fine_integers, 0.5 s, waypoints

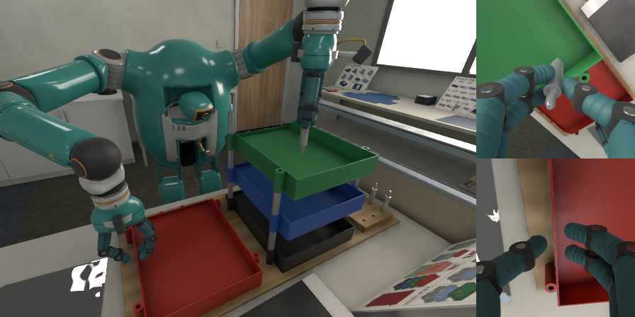R 545 -206 100, -1 6 -100, -13 99 6, 16, tips 0 -17 145, 12 16 147, -12 16 146. L 583 155 379, -4 3 -100, 79 -60 -5, 5, tips 0 13 145, 12 -9 146, -12 -10 146. Base. Camera 947 -125 516, -83 32 -46, 35 94 2
54504,-20638,10015,2009,-31242,-1004,1556,0,-1663,14521,1151,1609,14653,-1152,1597,14621,58319,15516,37925,-27729,-13743,320,475,0,1255,14454,1151,-858,14625,-1152,-1001,14624,0,0,0

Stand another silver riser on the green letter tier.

54498,-20645,10003,2010,-31242,-1017,1573,0,-1738,14520,1152,1635,14652,-1152,1653,14662,59977,10017,37984,-27749,-13747,264,0,0,295,14067,1151,-192,14337,-1151,-405,14392,15,2,0
